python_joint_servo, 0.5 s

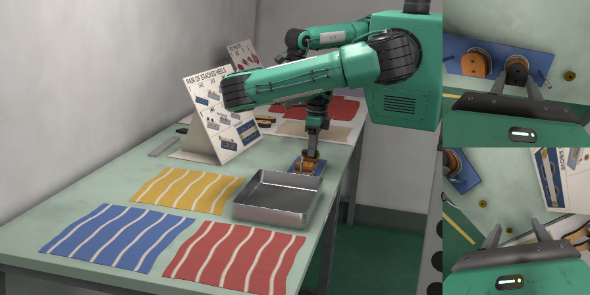R joints 89 64 -94 125 -94 85 -17, 467 -291 177, 1 1 -100, 98 -22 1, 68. L joints 71 6 -100 117 -112 88 -60, 323 -77 62, 0 0 -100, 11 -99 0, 44. Torso joints 658. Base. Camera -162 1934 614, 36 -90 -26, -92 -38 6
right.servo_j([1.557, 1.125, -1.646, 2.175, -1.634, 1.484, -0.301])
right.gripper.move(0.068)
left.servo_j([1.248, 0.105, -1.740, 2.048, -1.954, 1.541, -1.054])
left.gripper.move(0.044)
torso.move(0.658)
base.move(0.000, 0.000, 0.000)

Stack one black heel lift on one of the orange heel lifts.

left.servo_j([1.242, 0.107, -1.748, 2.042, -1.964, 1.533, -1.059])
left.gripper.move(0.031)
